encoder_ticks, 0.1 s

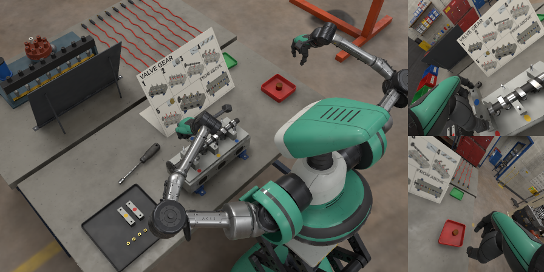R joints 112 87 -78 114 -103 86 -140, 472 -399 250, 0 0 -100, 97 -25 0, 23, tips 15 21 125, 15 73 125, 6 44 74, -10 40 66, -21 39 59. L joints 127 62 -98 128 77 -82 69, 460 169 214, -1 0 -100, -100 -5 1, 54, tips 15 0 125, 15 -94 126, 7 -45 63, -10 -42 56, -22 -42 51. Torso joints 226. Base. Camera -263 698 1404, 47 -38 -80, -65 -76 -2
3327,3035,1161,3346,876,3023,457,23,15,21,125,15,73,125,6,44,74,-10,40,66,-21,39,59,3489,2749,935,3499,2922,1112,2838,54,15,0,125,15,-94,126,7,-45,63,-10,-42,56,-22,-42,51,226,0,0,2048

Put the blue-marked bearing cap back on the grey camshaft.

3327,3035,1161,3346,876,3022,457,23,15,21,125,15,73,125,6,44,74,-10,40,65,-21,39,60,3489,2633,936,3471,2924,1103,2926,39,16,-16,125,16,-79,126,7,-45,63,-10,-42,56,-21,-41,52,227,0,0,2048
